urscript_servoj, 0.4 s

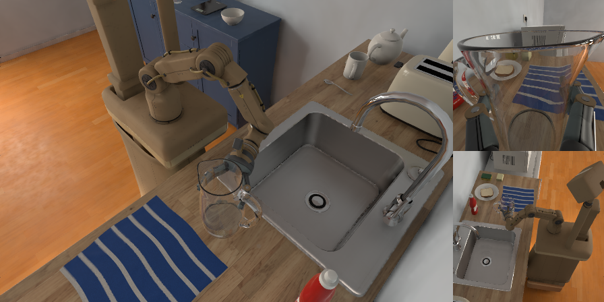R joints -17 56 91 -117 99 -154, 462 -114 150, 30 -94 -14, -95 -30 1, 96, tips 0 -55 123, 10 54 124, -10 56 124. Torso joints 509. Camera 742 -354 724, -49 45 -75, 69 72 -1
servoj([-0.2895, 0.9709, 1.5873, -2.0358, 1.7331, -2.6963])
rq_move(24)
set_thumb([0.000, -0.055, 0.123])
set_index([0.010, 0.054, 0.124])
set_middle([-0.010, 0.056, 0.124])
set_torso([0.509])

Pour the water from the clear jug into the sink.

servoj([-0.2932, 0.8624, 1.6160, -2.0298, 1.7448, -2.7771])
rq_move(60)
set_thumb([0.000, -0.025, 0.125])
set_index([0.010, 0.029, 0.126])
set_middle([-0.010, 0.029, 0.127])
